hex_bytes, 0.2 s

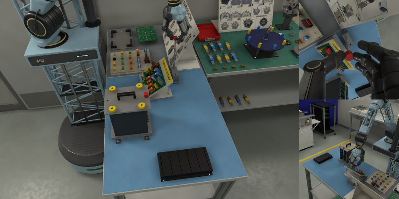R 113 653 1029, 8 100 -3, 92 -8 -39, 15, tips 0 -20 176, 30 28 178, 0 18 177, -30 28 178. Base. Camera 928, -3 75 66, 100 4 0

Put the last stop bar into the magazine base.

7617FB5FB7FE81C6C6FF3800800800800800800800800800800800800800800800
